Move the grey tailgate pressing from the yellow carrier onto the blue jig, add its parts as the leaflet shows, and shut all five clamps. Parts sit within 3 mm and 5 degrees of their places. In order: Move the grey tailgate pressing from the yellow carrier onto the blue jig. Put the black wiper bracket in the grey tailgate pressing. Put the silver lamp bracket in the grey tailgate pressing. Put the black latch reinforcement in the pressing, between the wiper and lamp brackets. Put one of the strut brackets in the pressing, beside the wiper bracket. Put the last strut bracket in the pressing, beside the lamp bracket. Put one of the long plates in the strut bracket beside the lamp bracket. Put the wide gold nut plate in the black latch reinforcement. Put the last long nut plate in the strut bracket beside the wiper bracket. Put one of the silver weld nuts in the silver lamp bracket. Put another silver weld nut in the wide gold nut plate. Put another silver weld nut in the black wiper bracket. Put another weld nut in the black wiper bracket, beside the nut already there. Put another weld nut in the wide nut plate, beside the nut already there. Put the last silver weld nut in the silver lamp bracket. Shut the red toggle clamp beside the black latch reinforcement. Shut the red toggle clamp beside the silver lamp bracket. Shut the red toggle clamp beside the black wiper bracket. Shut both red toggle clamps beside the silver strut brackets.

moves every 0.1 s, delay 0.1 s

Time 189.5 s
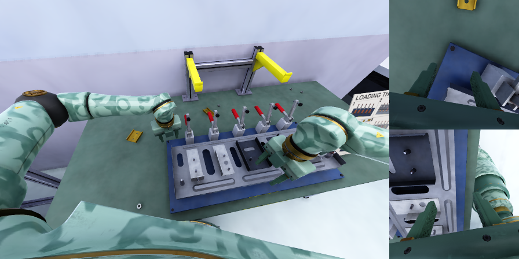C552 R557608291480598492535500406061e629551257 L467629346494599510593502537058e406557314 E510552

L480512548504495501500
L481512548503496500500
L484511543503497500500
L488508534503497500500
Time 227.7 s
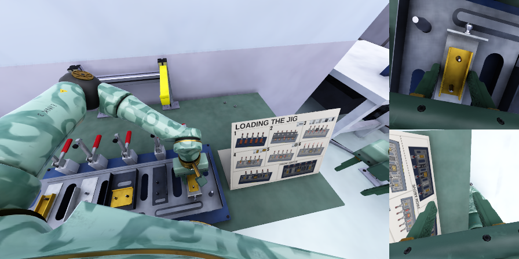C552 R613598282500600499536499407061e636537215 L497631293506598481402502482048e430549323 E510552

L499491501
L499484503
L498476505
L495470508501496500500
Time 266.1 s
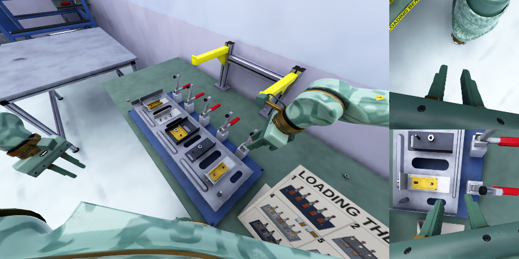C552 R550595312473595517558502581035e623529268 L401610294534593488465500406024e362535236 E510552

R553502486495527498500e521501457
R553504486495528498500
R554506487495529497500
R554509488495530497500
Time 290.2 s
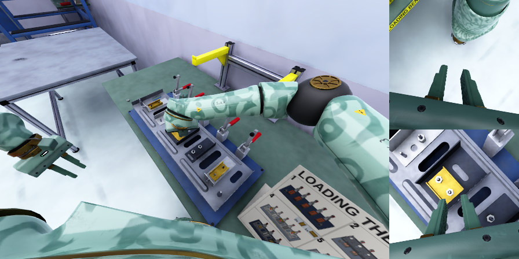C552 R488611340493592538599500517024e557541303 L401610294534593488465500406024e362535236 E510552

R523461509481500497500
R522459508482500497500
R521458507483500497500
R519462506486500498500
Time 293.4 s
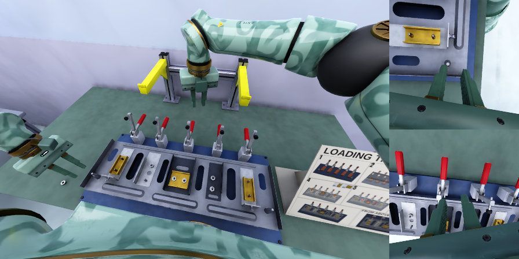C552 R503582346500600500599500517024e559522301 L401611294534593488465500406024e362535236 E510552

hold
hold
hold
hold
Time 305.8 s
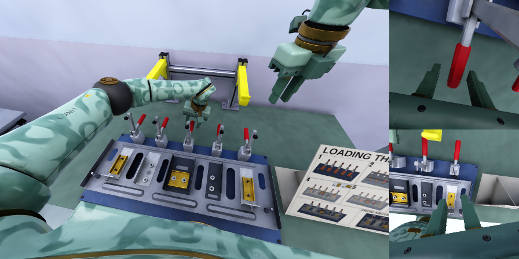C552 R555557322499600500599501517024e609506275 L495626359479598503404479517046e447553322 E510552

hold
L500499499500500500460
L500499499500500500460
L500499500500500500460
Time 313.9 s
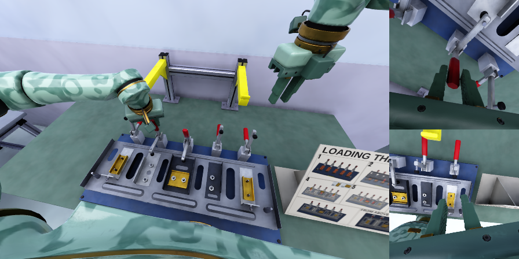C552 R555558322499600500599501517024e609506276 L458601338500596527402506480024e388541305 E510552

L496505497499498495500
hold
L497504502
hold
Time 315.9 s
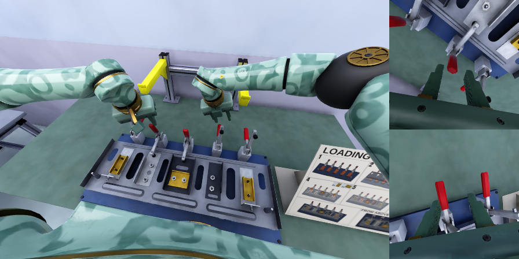C552 R530608349539592511592463487046e564529302 L457592332505596527403511479036e384538301 E510552

R492525507503502497500
R496514503
R499504501
R500500500501500500500
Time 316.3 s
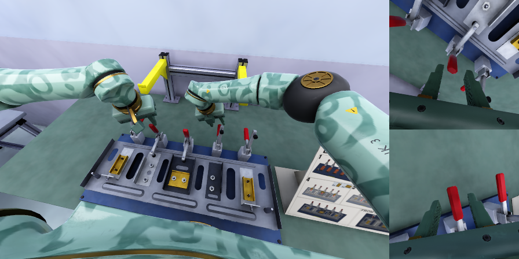C552 R527617351543589513590459484046e554539303 L457592332506596527403511479036e384538301 E510552

hold
hold
R505511500
R509521500
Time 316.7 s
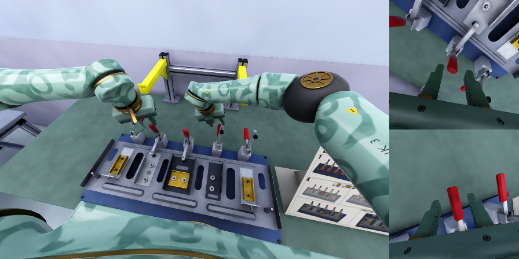C552 R528619352543589513590459484046e555540303 L457592332506596527403511479036e384538301 E510552

R510522500
R508517501
R505510501
R503505501
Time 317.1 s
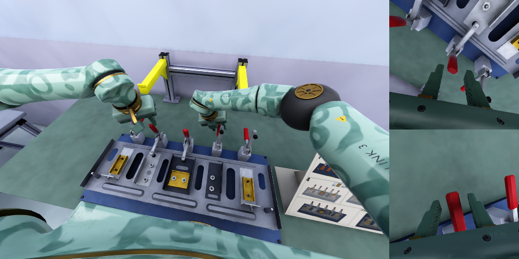C552 R531627352543589513590459484046e555544302 L457592332506596527403511479036e384538301 E510552

hold
hold
R500499499500500500460
R500499499500500500460
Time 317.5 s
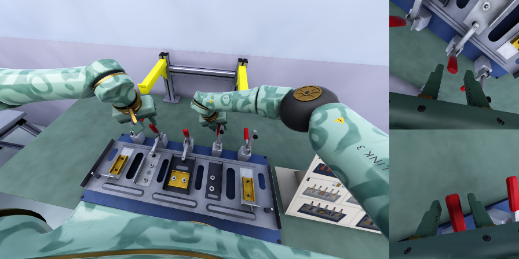C552 R531628352543589513590459484043e556545302 L457592332506596527403511479036e384538301 E510552

R500499500500500500472
hold
hold
R500495499502502500500
R500489499503504500500
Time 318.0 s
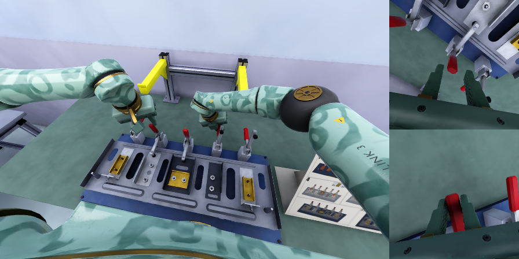C552 R531628352543589514590459483023e556545302 L457592332506596527403511479036e384538301 E510552

R500482497504507500500
R499477494505510500500
R498472489506512502500
R497470483508514504500
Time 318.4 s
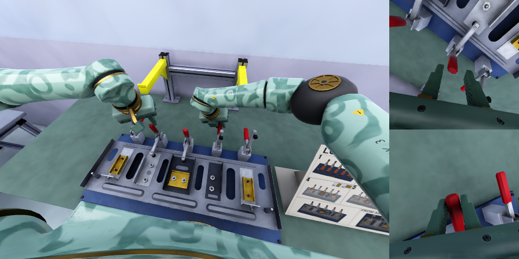C552 R531620351543589518588463471023e559540303 L457592332506596527403511479036e384538300 E510552

R496471478508514506500e521481498
R496475474508513507500e523486497
R495480470509511509500
R494485467509509510500
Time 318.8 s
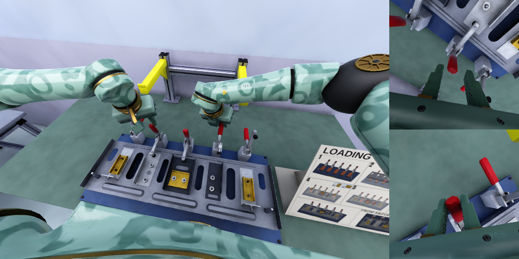C552 R529608342536590525586479453023e569532302 L457592332506596527403511479036e384538300 E510552

R494491465508507512500
R494496465508506513500
R495502469507504512500
R496505473505502511500
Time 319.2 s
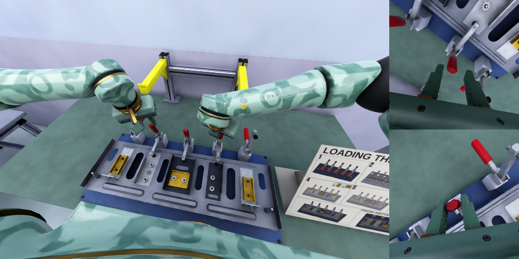C552 R526603329524589539584501446023e579529300 L457592332506596527403512479036e384538301 E510552

R498506480503501509500
R500506488501501506500e508504498
R501504494e504501499
hold
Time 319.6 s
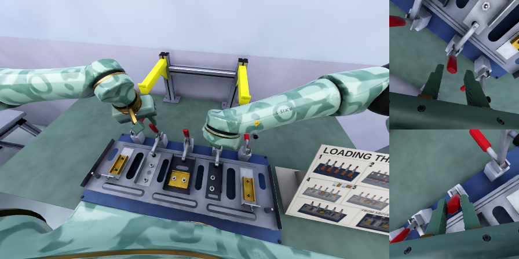C552 R525603323516588544584511447023e583530298 L457592332506596527403511479036e384537300 E510552

hold
hold
R502504495499501503512 L496490505498492496510
R501503494 L492481512496482493500
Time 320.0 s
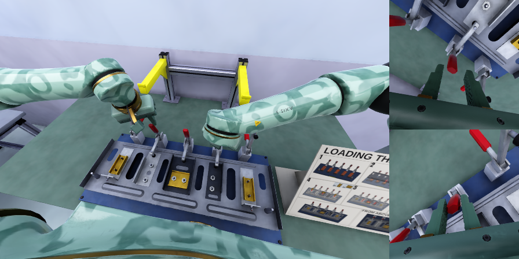C552 R525603322516588544584511447023e583529298 L456592332506596526403512478036e384537300 E510552

R500496494 L488477517495474490500
R498487496500500501500 L485478521493469489500
R495480492 L483483523492467488500
R496473489 L484489523491467488500
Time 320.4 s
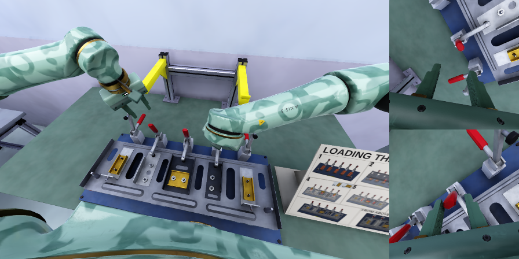C552 R524600320515589544583512446035e583528298 L450582340511597521424522439046e381536297 E510552

R504469492498498502500 L485495522491467489500
R514468498495496503510 L485501522490467490500
R525472507494493505500 L487507521490467491500
R533478514493492506500 L487512519489467492500
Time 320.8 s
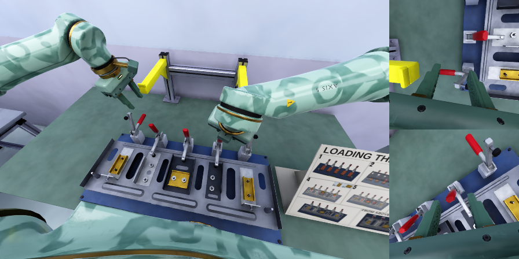C552 R527586318510591541585513450045e589521295 L443581351519597514468519407046e380538296 E510552

R537488518492491507500 L488514517489467492500
R538498521492491508500 L489516515488467493500
R536509523492490509500 L490519515487467493500
R534518523493489509500 L491521514487468493500
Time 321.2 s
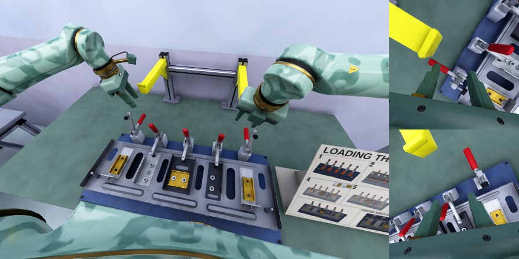C552 R543583327494595531590518460045e610524282 L438588358525597507519502402046e381542297 E510552

R530525522494489509500 L491522513487468494500
R525530521494490510500 L491522512486467495500
R521534520494490510500 L491524512485468496500
R518537519495490509500 L492527512484468496500
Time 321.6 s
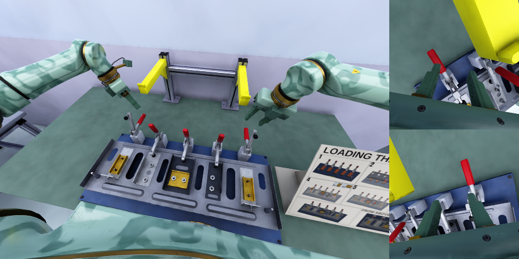C552 R556595337476595519592529472045e618534275 L434598364532595500563479425046e383547299 E510552

R515539518496491508500 L492529512484468497500
R512539516497492508500 L491531513484469498500
R509533513498494506500 L492528511486475498500
R506525510499496504500 L494523508490482499500
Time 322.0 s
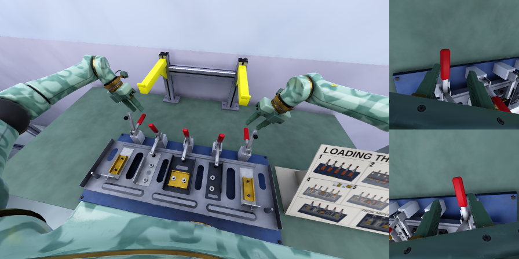C552 R563612344462592509590539482045e616545277 L430611370538592494587462470046e389553303 E510552

R502513504 L497513504495490500500
R500504500
R500499499 L499499499501500500500
hold
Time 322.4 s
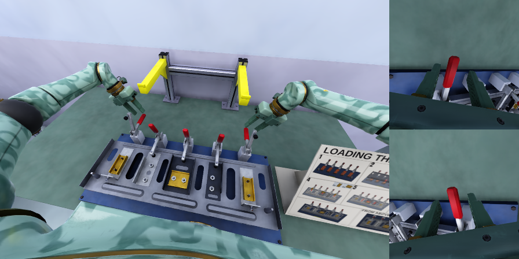C552 R564617346460591507590541484045e614550279 L429616371540591492590459484046e393556306 E510552

hold
hold
R495509499 L503510499
R491519498 L506520498
R490521499 L508522497
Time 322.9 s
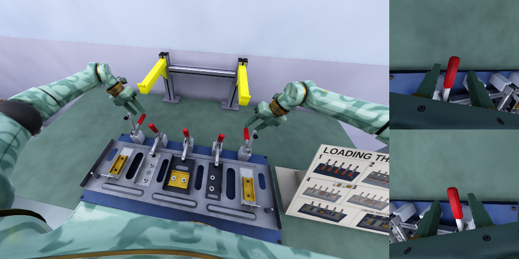C552 R563618346460591508590541484045e613550279 L429618371540591493590459483046e393557306 E510552

R492517501 L508518498
R496511500 L505511498
R498505500 L502504499
L501501499
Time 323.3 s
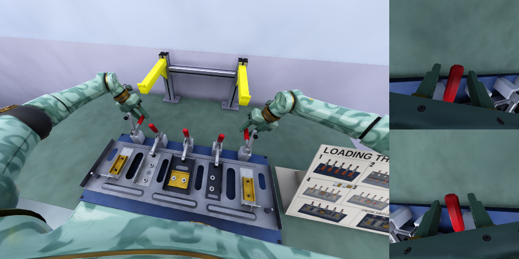C552 R560626346460591507590541484045e611555280 L432626370540591492590459483046e395561306 E510552

hold
R500499499
R500499499500500500460 L500499500500500500460
R500499499500500500460 L500499500500500500460
R500500500500500500460 L500500500500500500460
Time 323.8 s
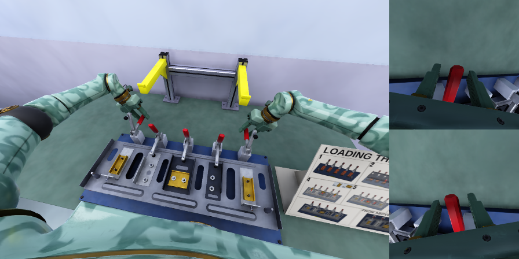C552 R560627346460591507590541484045e611555280 L433626370540591493590459483046e395561306 E510552

R501500499500500500477 L499500500500499500477
L499500499500499500500
R501496499501497500500 L499496499501501500500
R501491499503495499500 L499491499502503500500
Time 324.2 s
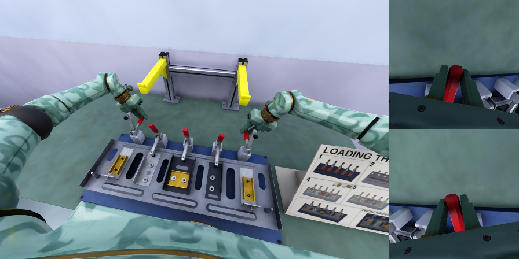C552 R559626346460591507590541483023e611555280 L433626370540591493590459483023e395561306 E510552

R501482497505492499500e505486499 L498482497504506500500
R500475494505488499500e507483496 L498474494506510501500
R500471489506486496500 L496470489507512502500
R499469484507484494500 L495468484508513504500
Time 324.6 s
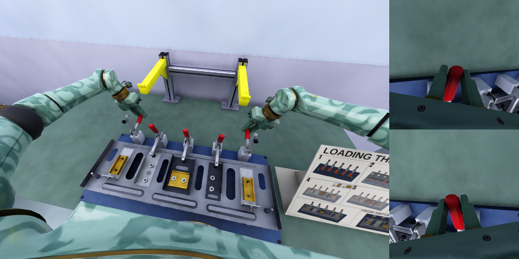C552 R559621345463592510592538492023e613550279 L433621370538592496589462473024e391558303 E510552

R498471478507484492500 L494469478508513506500
R498474473506486489500 L493473474509512508500
R497479470505488488500 L492478470509510509500
R497484466505489486500 L491482467508509512500
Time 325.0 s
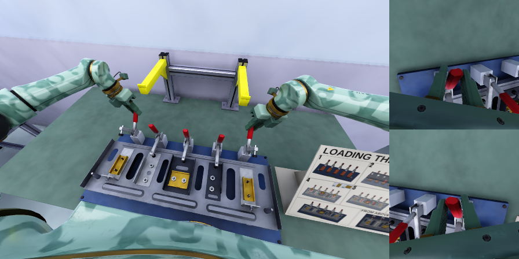C552 R558608338474595516596524511023e618541275 L431608362530595506585476454024e381552295 E510552

R497490464504491484500 L491489465508507513500
R497496464503493483500 L490494464509505514500
R497501467503495485500 L490500466507504513500
R498505472502497486500 L491503472505501512500
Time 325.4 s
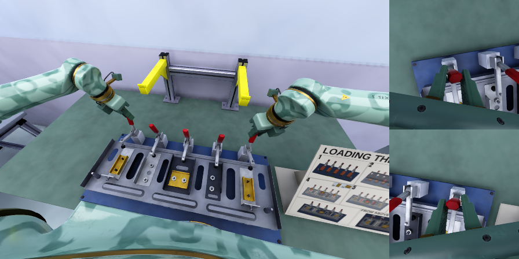C552 R556602323494597525598501520024e619533274 L428602348514597522584500445023e371545282 E510552

R499507481500498488500 L494505480503500509500
R500507489499499492500 L496504488501500506500
R500506495 L498503494
R501505499498498495500
